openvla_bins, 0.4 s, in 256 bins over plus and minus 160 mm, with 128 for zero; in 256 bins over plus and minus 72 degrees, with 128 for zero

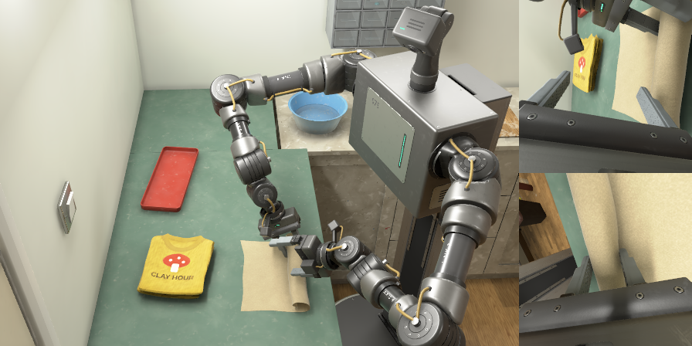R 98 219 1647, 44 81 39, -90 36 26, 41. L 67 221 1500, -75 13 65, 51 73 45, 104. Base. Camera 1233, 0 -78 -63

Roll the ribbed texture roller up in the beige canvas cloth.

128 128 128 128 128 128 71 148 116 138 130 98 145 254 128 128 128
